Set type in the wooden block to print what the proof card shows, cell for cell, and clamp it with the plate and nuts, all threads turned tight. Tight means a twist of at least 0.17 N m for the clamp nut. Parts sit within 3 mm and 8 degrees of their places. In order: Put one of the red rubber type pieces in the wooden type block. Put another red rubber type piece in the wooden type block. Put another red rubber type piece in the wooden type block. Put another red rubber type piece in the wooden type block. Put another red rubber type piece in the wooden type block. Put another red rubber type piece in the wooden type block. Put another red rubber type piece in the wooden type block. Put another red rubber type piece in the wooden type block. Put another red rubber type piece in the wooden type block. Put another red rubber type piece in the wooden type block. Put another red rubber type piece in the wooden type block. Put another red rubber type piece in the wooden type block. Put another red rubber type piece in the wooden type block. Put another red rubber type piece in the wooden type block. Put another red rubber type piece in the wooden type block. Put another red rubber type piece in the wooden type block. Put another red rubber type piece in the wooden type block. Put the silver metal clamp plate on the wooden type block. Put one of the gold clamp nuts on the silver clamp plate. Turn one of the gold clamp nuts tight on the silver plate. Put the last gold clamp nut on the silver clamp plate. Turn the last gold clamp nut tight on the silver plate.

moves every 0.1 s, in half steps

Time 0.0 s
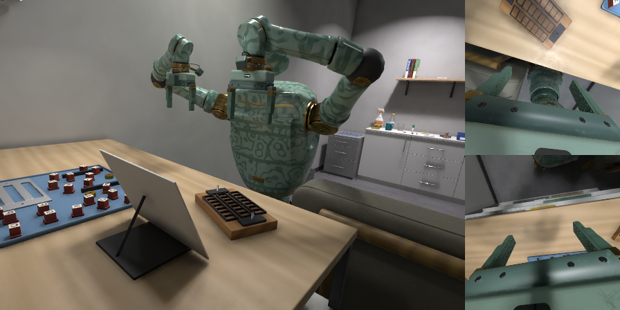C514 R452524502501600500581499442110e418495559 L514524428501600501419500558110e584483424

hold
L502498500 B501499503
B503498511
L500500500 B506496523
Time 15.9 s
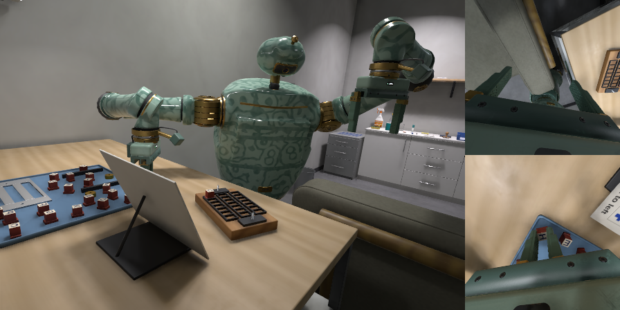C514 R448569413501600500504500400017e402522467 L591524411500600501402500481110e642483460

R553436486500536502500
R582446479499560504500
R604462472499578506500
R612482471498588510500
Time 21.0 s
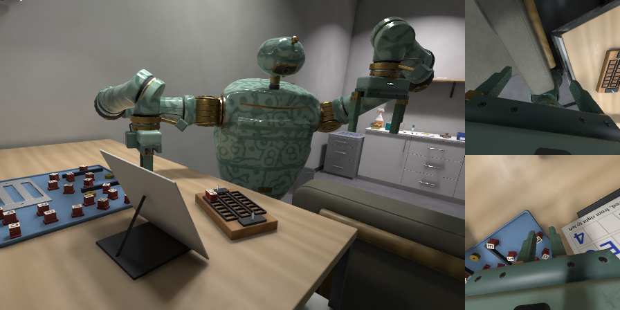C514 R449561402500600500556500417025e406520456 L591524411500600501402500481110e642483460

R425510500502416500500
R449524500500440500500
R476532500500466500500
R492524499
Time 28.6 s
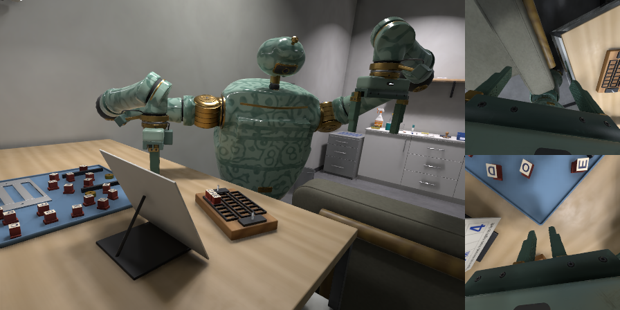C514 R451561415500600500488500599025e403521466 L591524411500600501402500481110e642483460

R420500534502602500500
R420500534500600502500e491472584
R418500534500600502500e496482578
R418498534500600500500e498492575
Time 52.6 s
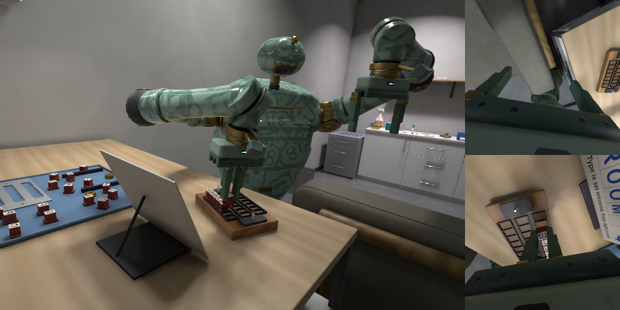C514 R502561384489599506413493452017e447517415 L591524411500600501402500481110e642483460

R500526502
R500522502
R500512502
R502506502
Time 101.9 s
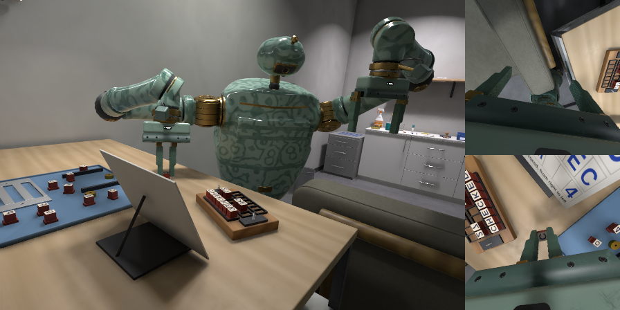C514 R466557401505597476407496464017e407522454 L591524411500600501402500481110e642483460

R631498454502490502500
R631500456501490504500
R628502458501488504500
R626506459502488502500
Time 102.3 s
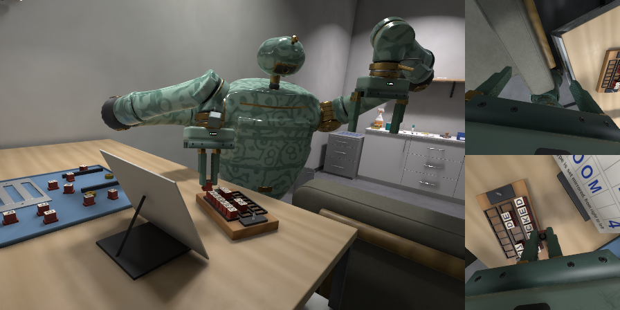C514 R493557391504598478410494457017e427524428 L591524411500600501402500481110e642483460

R615510462500490502500
R588514469
R558516479498496500500
R528510490
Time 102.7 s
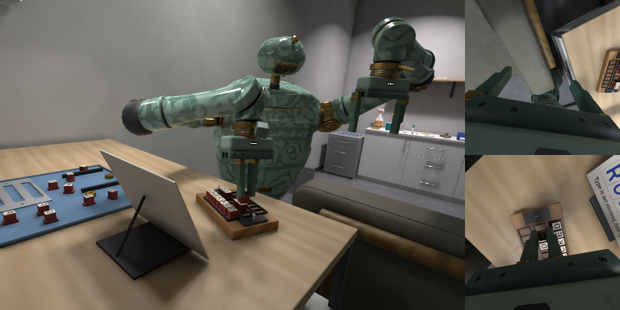C514 R513560384504598479412493453017e445524416 L591524411500600501402500481110e642483460

R509504497
hold
hold
hold
hold
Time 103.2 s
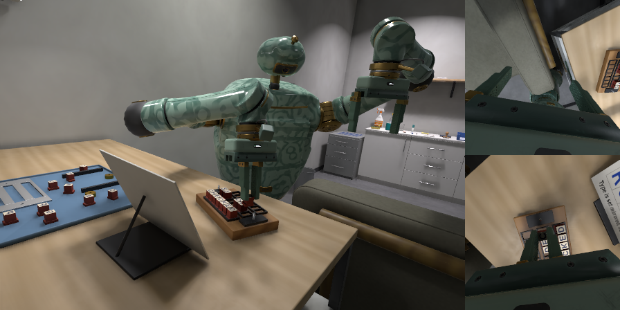C514 R514561383504598478412493453017e445524416 L591524411500600501402500481110e642483460

R499502504500496500500
R499506504500494500500
R497518504
R498526502
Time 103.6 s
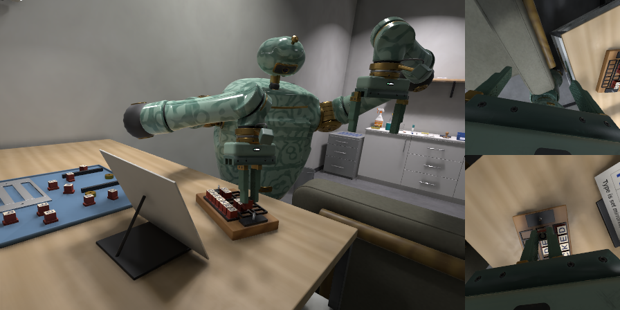C514 R514563384505598479414493450017e445526416 L591524411500600501402500481110e642483460

R500522502
R500512502
R502504500
R504504501498498498500
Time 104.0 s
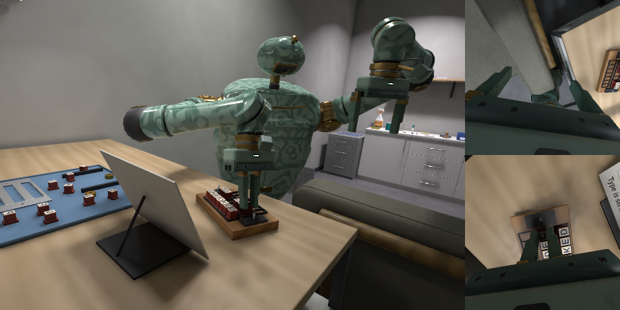C514 R514566384505598479414493450017e445528416 L591524411500600501402500481110e642483460

R502508502494498487500
R498512502490500476500
R496510501491502480500
R498502502
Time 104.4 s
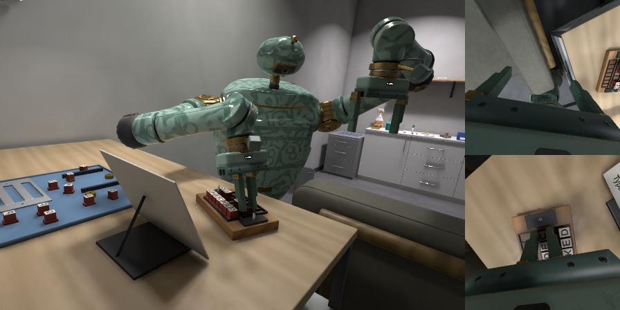C514 R513567384517595473413501450017e439533420 L591524411500600501402500481110e642483460

R500502502500500500500
hold
R500502500502500500510
R500502500500500500508
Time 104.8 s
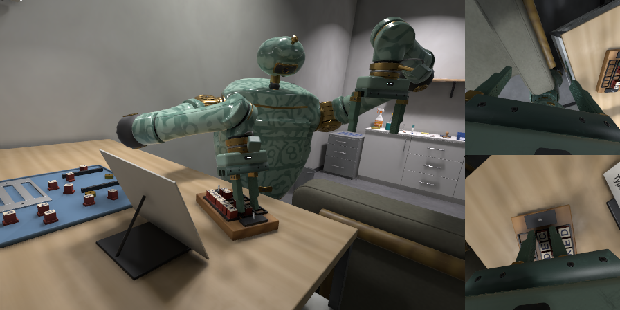C514 R513568384517595473413501450026e438533420 L591524411500600501402500481110e642483460

R500496502
R499476504
R491460505502508502500
R459462514504538503500
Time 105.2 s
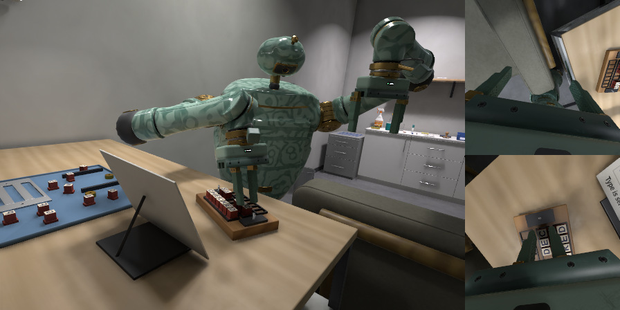C514 R512563384515595473411501455025e438531420 L591524411500600501402500481110e642483460

R423474524506570503500
R402488533506590501500
R395496536508598501500e450480535
R393500538508602499500e449476541
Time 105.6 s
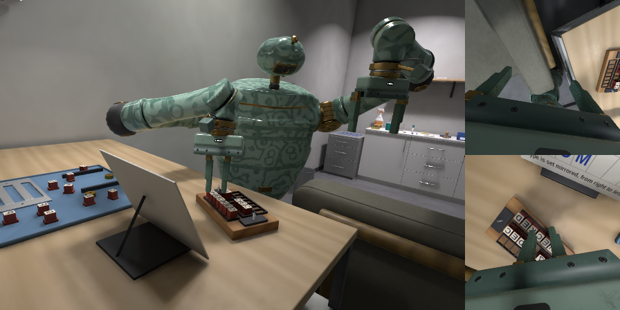C514 R492561391496596474402501518025e429527426 L591524411500600501402500481110e642483460

R394500540508602499500e446472546
R394500542508602499500e445476552
R396500542507600497500e446482558
R396500542507600495500e447494565
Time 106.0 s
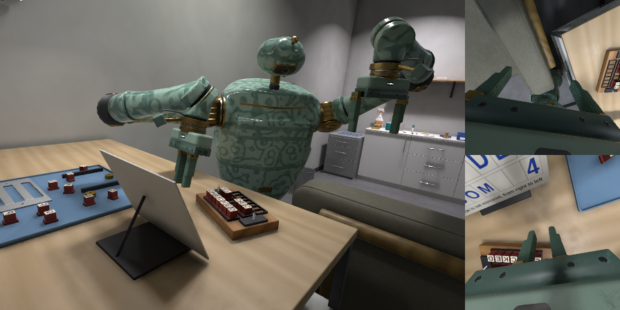C514 R470561400484598486439501579025e418522437 L591524411500600501402500481110e642483460

R398500545505602495500e448500571
R400500543505602495500e452502575
R400500543503600494500e457498580
R400500543501600494500
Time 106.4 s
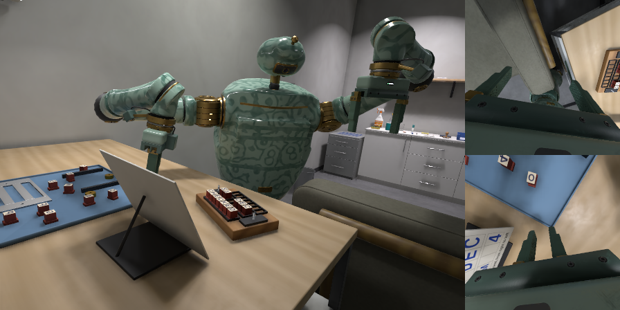C514 R450561409484599501508500600025e408522453 L591524411500600501402500481110e642483460

R402500541499600494500
R405500540499600494500
R403500537497600495500
R403500537494598497500
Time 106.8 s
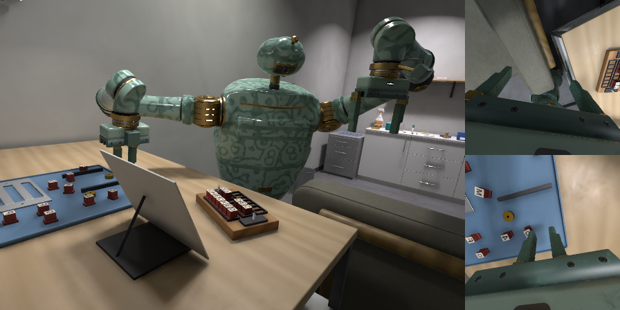C514 R430561417493599508573500569025e401520473 L591524411500600501402500481110e642483460

R403500537494598497500
R405500538494598497500e496504576
R403498535492600499500e499512571
R403498535492600501500e501518559
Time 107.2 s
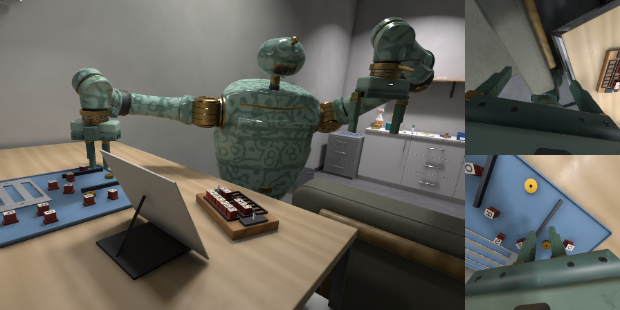C514 R409561425501600505600499503025e400521490 L591524411500600501402500481110e642484460

R403500535493598503500
R401510537493590503500
R404518533495580503500e506520537
R425522529497556504500e504520523
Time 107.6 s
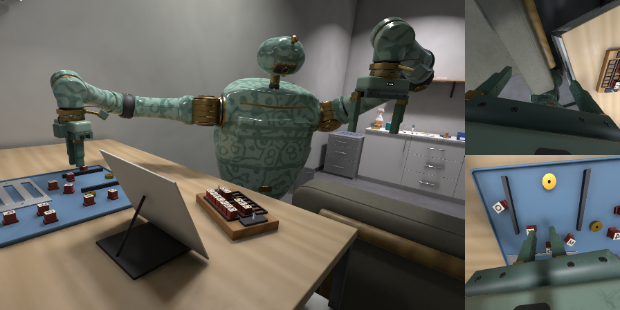C514 R389564432502600501582499443025e401524500 L591524411500600501402500481110e642483460

R449522518499532504500e502514511
R474512510500514502500e501506506
Re500504500
R500500500
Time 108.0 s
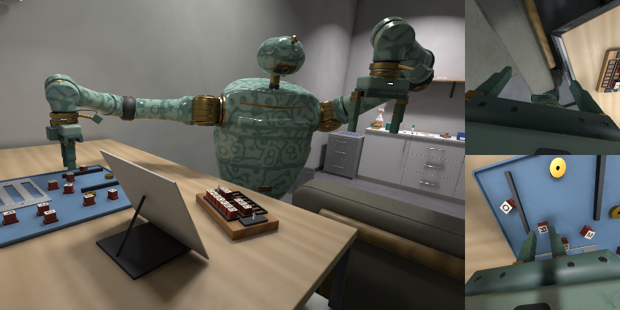C514 R385567434501600500576499435025e401526501 L591524411500600501402500481110e642483460

hold
R502500500
R502510500500498500500
R500522500
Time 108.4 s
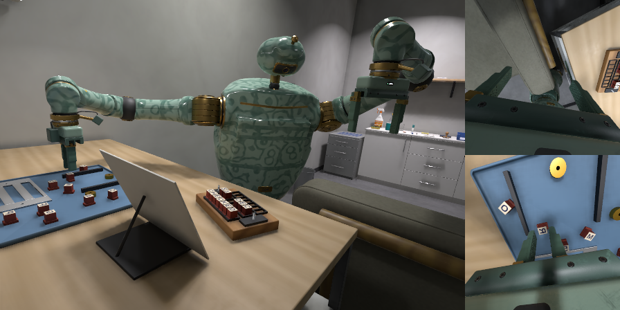C514 R385568434501600501577500436025e401527501 L591524411500600501402500481110e642483460

R500528500
R500528502
R500520502
hold
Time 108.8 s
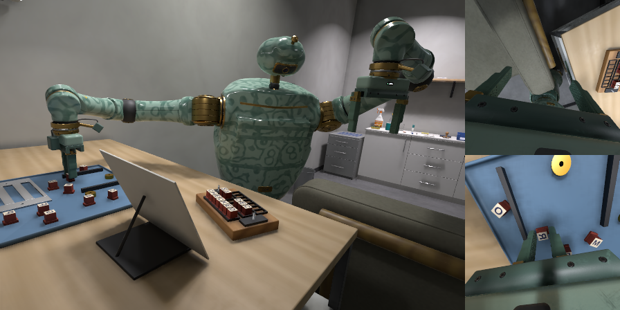C514 R385573434501600501577499436025e402529502 L591524411500600501402500481110e642483460

hold
R500500502500500500488
hold
hold
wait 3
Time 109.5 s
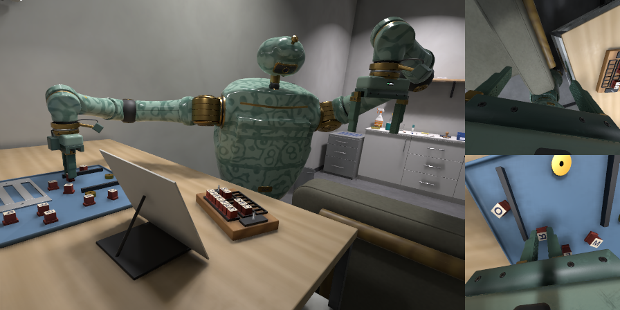C514 R385573434501600501577499436017e402529502 L591524411500600501402500481110e642483460

R500480500
R506456499500496500500
R529438495500472500500
R558434491500444500500
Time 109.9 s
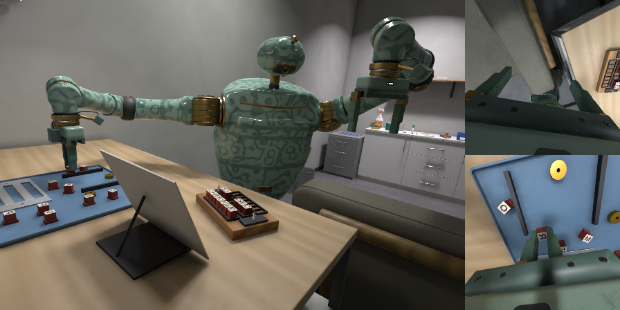C514 R387566433501600500582499442017e401525501 L591524411500600501402500481110e642483460

R581446487500420500500e498476488
R594462484500406498500e498482488
R598480485498400498500e498490486
R598494485499400496500e497494479
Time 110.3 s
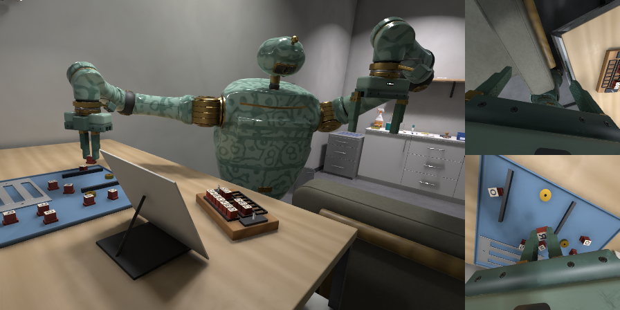C514 R405557430500600500600500503017e401521499 L591524411500600501402500481110e642483460

R598498485499398496500e496498473
R598500485499400496500e495500467
R598500485499400494500
R598500485499398494500
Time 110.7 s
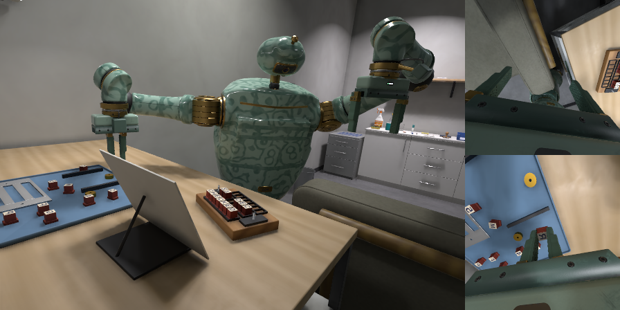C514 R426557427502600500572498569017e400520492 L591524411500600501402500481110e642483460

R598500485499400494500
R600500485501400494500
R598498485501400494500
R597498487501398496500
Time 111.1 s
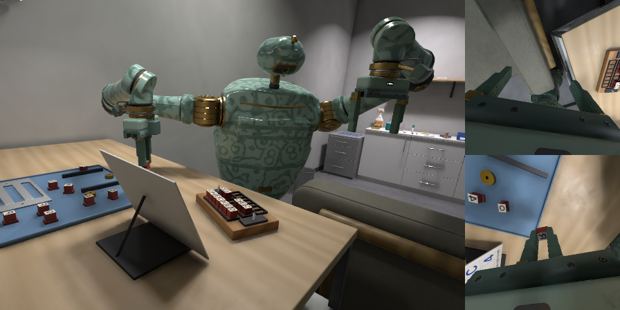C514 R446557424505600503507496600017e401519477 L591524411500600501402500481110e642483460

R597500487503400496500
R597500487503402496500
R595500487503400496500
R595498487503400496500e551502393
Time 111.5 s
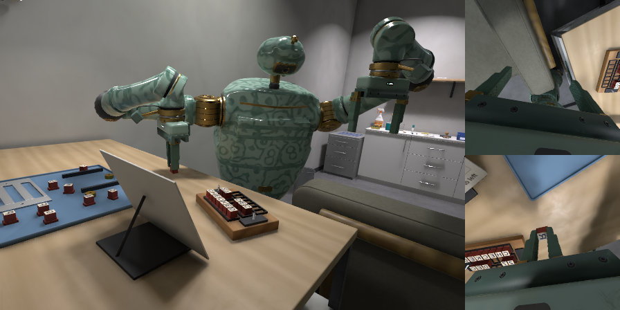C514 R466557421502600508438495578017e407522454 L591524411500600501402500481110e642483460

R593498486504402499500
R593498486504400499500
R593500486504400499500
R595500487502400500500
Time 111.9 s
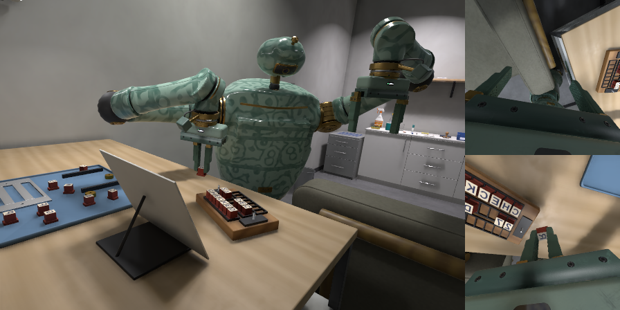C514 R486557417496599511402494516017e422520433 L591524411500600501402500481110e642483460

R598504485502406500500
R596512485502416500500
R577516488500440500500
R554516492498462498500
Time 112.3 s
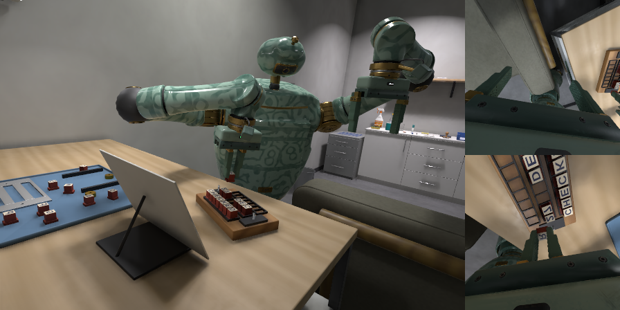C514 R505559414488599508410493458017e441516418 L591524411500600501402500481110e642483460

R527510496
R508504499500496498500
hold
hold
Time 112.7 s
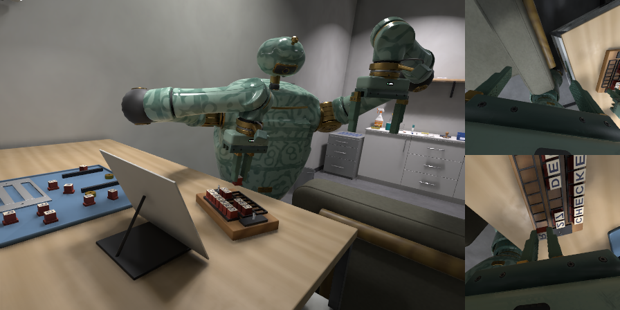C514 R508561414489599507413494451017e444517417 L591524411500600501402500481110e642483460

R500498500
hold
R500502502
R497508504
R497520504
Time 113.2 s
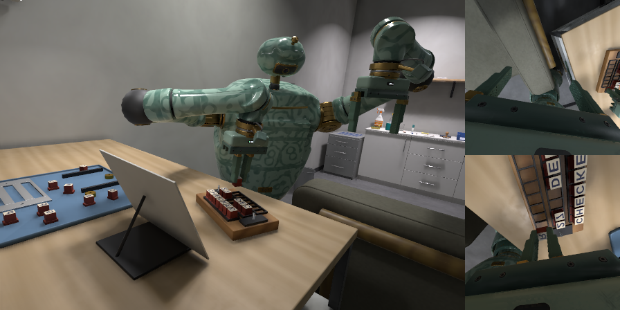C514 R508562414489599507413494452017e444517417 L591524411500600501402500481110e642483460

R498528502
R498524502
R500512502
R504506501
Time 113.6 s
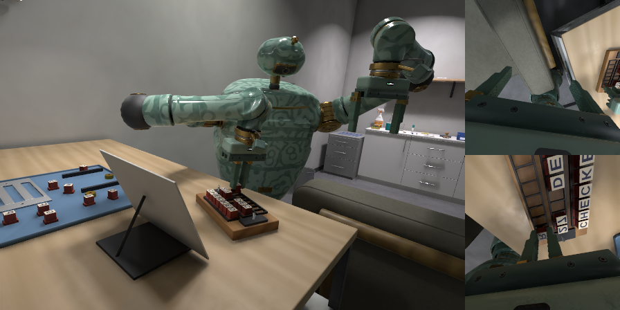C514 R508566414489599507413494452017e443520417 L591524411500600501402500481110e642483460

R504504501498500498500
R500508500494500485500
R498510502490500476500
R498510502491500482500
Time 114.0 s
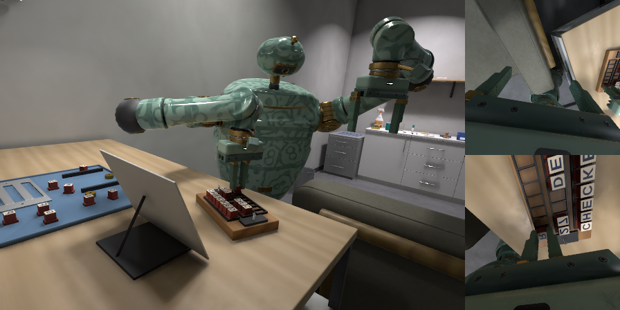C514 R508567414500600502412501452017e438523419 L591524411500600501402500481110e642483460

R498510502
hold
R500508500
R500506500502500502500
